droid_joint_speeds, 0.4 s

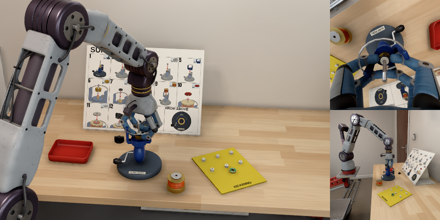R joints 29 27 103 0 50 -96, 781 -263 112, 0 1 -100, 39 92 1, 19, tips 19 -18 131, 18 17 131, -18 8 128, -18 -7 128. Torso joints 334. Camera -517 -414 952, 87 5 -50, 7 -100 1

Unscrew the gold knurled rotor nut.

[-0.06, -0.05, 0.08, 0.00, -0.04, -2.16, 0.96, 0.000, -0.006, 0.005, 0.000, 0.003, 0.001, 0.000, 0.003, 0.001, 0.000, -0.003, 0.001, 0.000]
